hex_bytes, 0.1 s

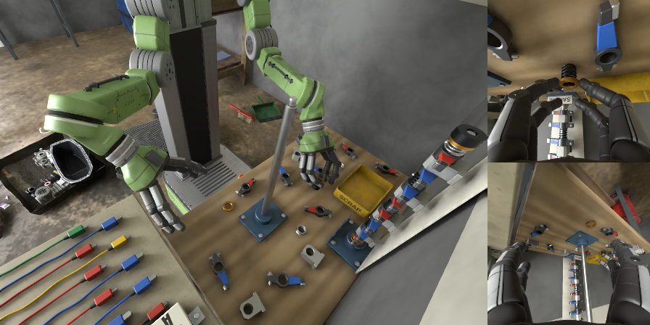R -104 436 274, 66 74 -13, 19 0 98, 126, tips 19 -74 146, 18 74 146, -18 74 147, -18 -74 146. L 261 519 397, 25 75 -62, 93 0 37, 27, tips 18 22 146, 18 -22 146, -18 -18 146, -18 18 146. Base. Camera 1285, 4 75 66, 100 -5 0

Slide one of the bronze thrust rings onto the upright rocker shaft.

800800800800800800000800800800800800800800800800800800800800800800800800800E858007EB80280081D8048008117FA8007EF7FA800800800
